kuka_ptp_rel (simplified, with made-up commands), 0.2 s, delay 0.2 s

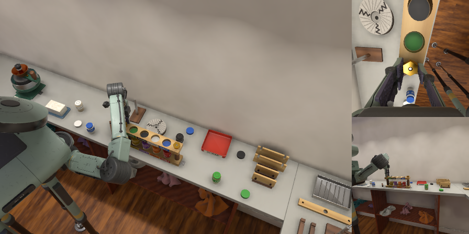R joints 85 112 -60 125 126 -99 117, 534 -75 160, 0 0 -100, -92 -38 0, 31. Torso joints 614. Base. Camera 13 -867 1405, 46 39 -80, 64 -77 -1

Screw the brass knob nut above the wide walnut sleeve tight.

PTP_REL {A1 0.33, A2 0.68, A3 -0.21, A4 0.11, A5 0.39, A6 0.68, A7 -8.91}
GRIP(24.7)
